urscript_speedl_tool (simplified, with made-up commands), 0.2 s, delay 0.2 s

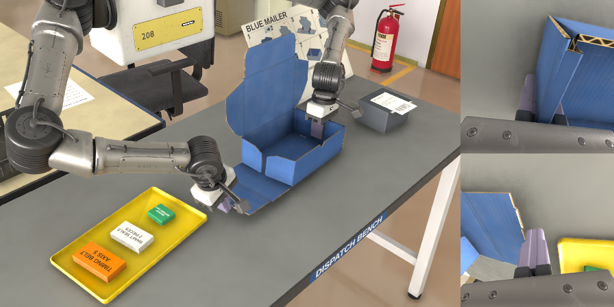R -33 768 876, 20 95 25, -61 32 -73, 0. L 244 794 1215, -6 100 -8, -65 -9 -75, 8. Base. Camera 1648, -1 58 81, 100 2 0

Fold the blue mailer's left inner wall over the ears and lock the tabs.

right: speedl(in_tool([0.002, -0.010, 0.102, -0.01, -0.01, 0.00]), a=5)
right: rq_move(255)
left: speedl(in_tool([0.000, 0.000, 0.000, 0.00, 0.00, 0.00]), a=5)
left: rq_move(255)
set_base([0.000, 0.000, 0.00])
